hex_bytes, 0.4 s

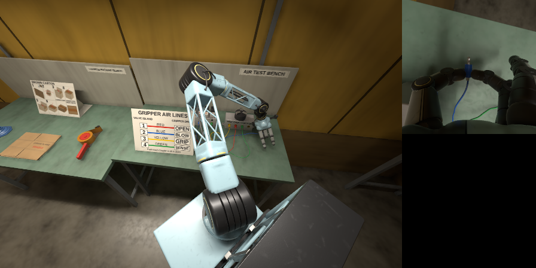R 466 825 723, 40 91 -2, 2 -3 -100, 9, tips 0 -19 158, 30 95 176, 0 14 160, -30 106 172. Base. Camera 1709, 0 75 66, 100 0 0

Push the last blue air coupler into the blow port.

7668EC69B92876B4F0FFF80084B7CE80080080080078C7A78008237E8800800800
